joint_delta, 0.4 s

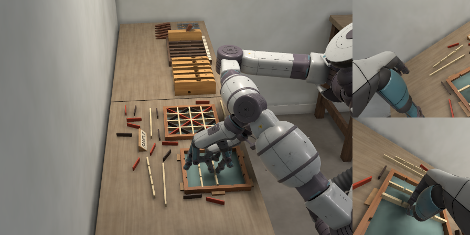R joints 128 17 -94 114 51 -97 105, 682 131 34, 10 0 -100, 98 -15 10, 0, tips 22 46 153, 25 69 155, 9 55 83. L joints 110 59 -43 110 67 -97 39, 742 338 233, 0 0 -100, -100 0 0, 83, tips 22 14 152, 22 -126 154, 9 -55 93. Torso joints 302. Base. Camera 898 1373 1109, -5 -83 -55, -100 7 -2

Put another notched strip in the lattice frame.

R494501496501493502502500t500499500i500501500m500500500 L500500500500500500500501t500500500i500496498m500500501
